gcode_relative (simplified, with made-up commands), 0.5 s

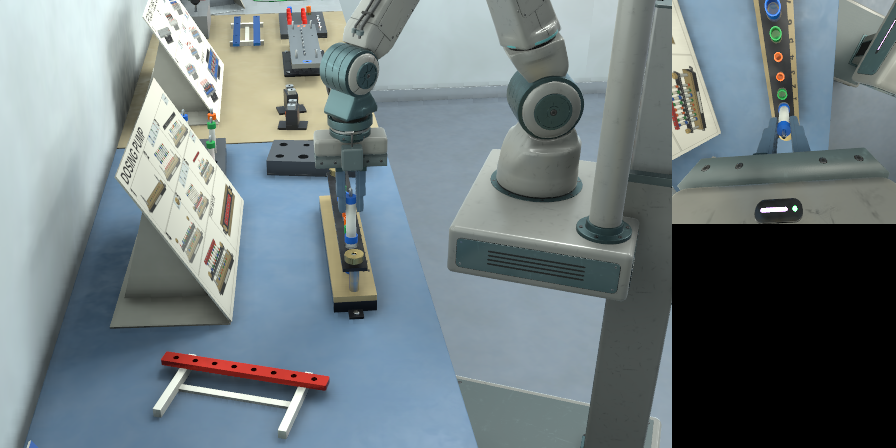R 309 315 158, -1 0 -100, -91 -41 0, 17. Base. Camera -135 1564 844, 31 -82 -48, -94 -35 -1

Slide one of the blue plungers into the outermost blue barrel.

G91 G1 X-0.1 Y-0.8 Z-33.7 A0.0 B0.0 C0.0 S0.2
